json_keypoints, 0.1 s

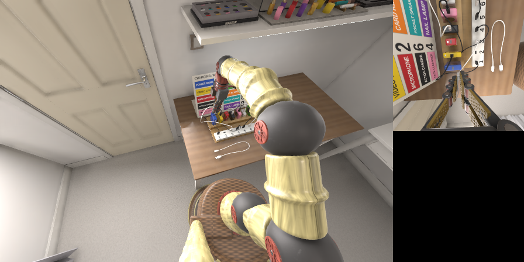R 563 81 199, -3 5 -100, -96 -27 1, 6. Base. Camera 45 193 818, 51 0 -86, 1 -100 0
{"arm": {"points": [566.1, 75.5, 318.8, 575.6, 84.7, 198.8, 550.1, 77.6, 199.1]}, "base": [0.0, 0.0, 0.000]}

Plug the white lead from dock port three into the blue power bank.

{"arm": {"points": [582.2, 71.8, 314.2, 588.5, 85.0, 194.7, 569.1, 79.7, 194.8]}}
